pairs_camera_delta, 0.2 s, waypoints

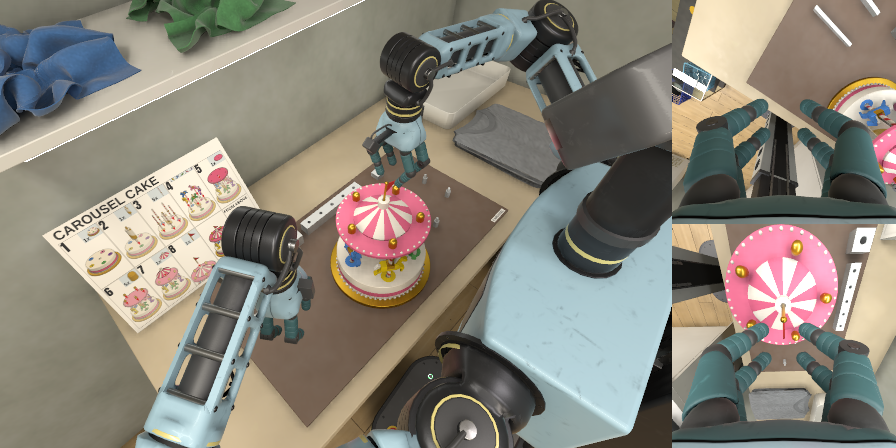R 118 -107 699, 4 60 80, -70 -55 45, 30, tips 19 -23 131, 19 23 131, -19 22 131, -19 -23 131. L -73 152 581, 6 61 79, 17 -78 60, 32, tips 19 24 131, 19 -24 131, -19 -24 131, -19 24 131. Base. Camera 1664, -6 -61 -79

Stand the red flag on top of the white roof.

R: position x=+0 y=-9 z=-11 rotation rx=-0.9 ry=+0.5 rz=-0.4 grip=+1 thumb thumb_x=+0 thumb_y=-1 thumb_z=+0 index index_x=+0 index_y=+1 index_z=+0 middle middle_x=+0 middle_y=+0 middle_z=+0 ring ring_x=+0 ring_y=+1 ring_z=+0 | L: position x=+0 y=+0 z=+0 rotation rx=+0.0 ry=+0.0 rz=+0.0 thumb thumb_x=+0 thumb_y=+0 thumb_z=+0 index index_x=+0 index_y=-1 index_z=+0 middle middle_x=+0 middle_y=-1 middle_z=+0 ring ring_x=+0 ring_y=+0 ring_z=+0 | base forward=+0 left=+0 turn_left=+0.0
